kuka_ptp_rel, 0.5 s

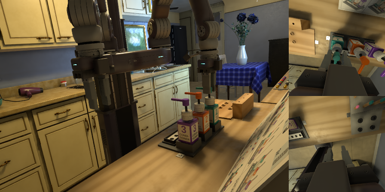R joints 39 11 36 114 0 19 -40, 285 -374 228, -1 1 -100, 1 -100 -1, 30. L joints -21 23 44 91 2 23 20, 388 60 172, -2 0 -100, 1 -100 0, 34. Torso joints 877. Base. Camera 715 -634 347, -69 69 -23, 72 68 -11

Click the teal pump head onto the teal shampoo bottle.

R: PTP_REL {A1 0.07, A2 -0.10, A3 0.03, A4 0.11, A5 0.05, A6 -0.08, A7 -0.12}
L: PTP_REL {A1 0.15, A2 -3.02, A3 -0.93, A4 1.87, A5 -0.13, A6 2.12, A7 0.01}
